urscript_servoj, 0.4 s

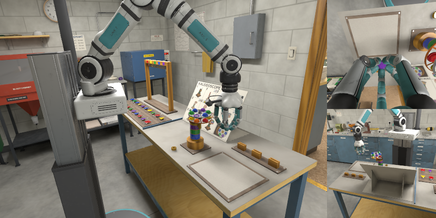R joints 26 36 100 0 44 -70, 555 -243 193, 0 0 -100, 72 70 0, 17, tips 0 -16 147, 16 -6 146, 10 14 147, -9 13 146, -14 -4 146. Torso joints 806. Base. Camera 121 -896 535, 23 92 -32, 96 -26 -6
servoj([0.4567, 0.6357, 1.7378, -0.0023, 0.7654, -1.2287])
rq_move(228)
set_thumb([0.000, -0.016, 0.147])
set_index([0.016, -0.006, 0.146])
set_middle([0.010, 0.014, 0.147])
set_ring([-0.009, 0.013, 0.146])
set_little([-0.014, -0.004, 0.146])
set_torso([0.806])
set_base([0.000, 0.000, 0.0000])

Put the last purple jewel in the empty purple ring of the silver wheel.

servoj([0.3351, 0.4146, 1.9578, -0.0032, 0.7729, -1.0929])
rq_move(251)
set_thumb([0.000, -0.006, 0.143])
set_index([0.005, -0.002, 0.140])
set_middle([0.002, 0.002, 0.140])
set_ring([-0.002, 0.003, 0.140])
set_little([-0.002, -0.001, 0.140])
set_base([0.000, 0.000, 0.0001])
